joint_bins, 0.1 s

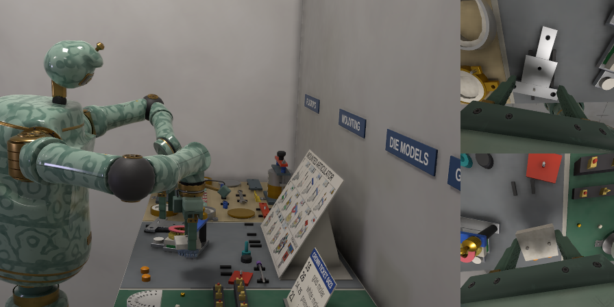R joints 99 43 -93 115 -124 105 31, 441 -171 948, -1 0 -100, 12 -99 0, 65. L joints 114 49 -119 132 -119 84 42, 365 197 911, 0 0 -100, -26 -97 1, 81. Torso joints 295. Base. Camera 441 -1476 1426, 7 98 -19, 100 -7 3

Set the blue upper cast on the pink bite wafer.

133 119 133 125 132 136 137 131 128 128 128 128 128 128 128 187 128 128 128 128
